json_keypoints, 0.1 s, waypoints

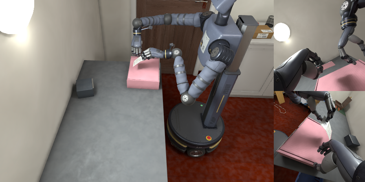R 555 -110 935, -15 -10 -98, 13 98 -12, 39, tips 15 20 124, 21 74 125, 4 74 125, -13 75 122, -28 77 109. L 516 38 996, 70 -9 -71, -71 -4 -70, 8, tips 16 -40 121, 21 -60 123, 4 -64 124, -13 -62 122, -27 -65 109. Base. Camera 518 1270 1879, 3 -71 -70, -100 -5 1
{"right": {"points": [573.2, -97.8, 1053.2, 551.3, -138.7, 938.7, 558.8, -80.4, 931.7], "thumb": [14.8, 20.0, 123.9], "index": [21.1, 74.2, 125.4], "middle": [4.0, 74.2, 125.3], "ring": [-13.0, 74.9, 121.7], "little": [-27.6, 76.8, 109.4]}, "left": {"points": [432.1, 48.8, 1081.3, 506.2, 37.3, 986.6, 526.0, 38.3, 1006.0], "thumb": [16.1, -39.5, 120.7], "index": [20.7, -60.2, 123.3], "middle": [4.4, -64.4, 123.8], "ring": [-12.7, -62.5, 121.5], "little": [-27.3, -64.8, 109.4]}, "base": [0.0, 0.0, 0.000]}

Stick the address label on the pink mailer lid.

{"right": {"points": [573.4, -97.0, 1052.9, 551.0, -138.7, 938.6, 558.9, -79.5, 931.3], "thumb": [15.0, 20.6, 123.9], "index": [21.0, 73.7, 125.3], "middle": [4.1, 74.5, 125.1], "ring": [-12.5, 74.8, 121.8], "little": [-27.0, 75.6, 109.4]}, "left": {"points": [432.1, 35.7, 1079.4, 505.9, 24.1, 984.5, 526.0, 25.0, 1004.1], "thumb": [16.2, -39.1, 120.9], "index": [20.7, -60.5, 123.7], "middle": [4.4, -64.3, 123.9], "ring": [-12.7, -62.4, 121.6], "little": [-27.1, -64.3, 109.4]}, "base": [0.2, 0.0, 0.000]}
